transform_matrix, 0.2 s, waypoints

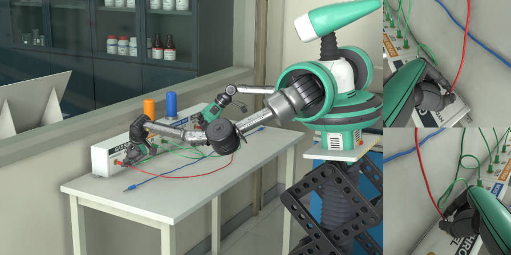R 687 -206 833, 64 -27 -72, 0 94 -35, 0, tips 15 38 125, 16 57 126, 7 43 74, -10 40 65, -22 39 59. L 687 353 832, 64 26 -72, 0 94 34, 0, tips 15 -37 125, 16 -55 126, 6 -44 74, -10 -41 66, -21 -39 60. Base. Camera -616 1866 1574, 53 -80 -29, -83 -55 0
right matrix: -0.768 0.001 0.641 0.687 -0.220 0.939 -0.266 -0.206 -0.602 -0.345 -0.720 0.833; gripper: 0.000; thumb: 0.015 0.038 0.125; index: 0.016 0.057 0.126; middle: 0.007 0.043 0.074; ring: -0.010 0.040 0.065; little: -0.022 0.039 0.059
left matrix: -0.769 -0.002 0.640 0.687 0.216 0.941 0.262 0.353 -0.602 0.339 -0.723 0.832; gripper: 0.000; thumb: 0.015 -0.037 0.125; index: 0.016 -0.055 0.126; middle: 0.006 -0.044 0.074; ring: -0.010 -0.041 0.066; little: -0.021 -0.039 0.060
base: 0.000 0.000 0.000

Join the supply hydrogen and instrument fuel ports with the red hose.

right matrix: -0.766 0.005 0.643 0.697 -0.217 0.939 -0.267 -0.207 -0.605 -0.344 -0.718 0.833; thumb: 0.015 0.047 0.122; index: 0.017 0.047 0.123; middle: 0.007 0.043 0.073; ring: -0.010 0.040 0.066; little: -0.021 0.039 0.059
left matrix: -0.768 -0.003 0.640 0.698 0.215 0.941 0.262 0.355 -0.603 0.339 -0.722 0.832; thumb: 0.015 -0.044 0.122; index: 0.017 -0.048 0.123; ring: -0.010 -0.041 0.065; little: -0.021 -0.039 0.059
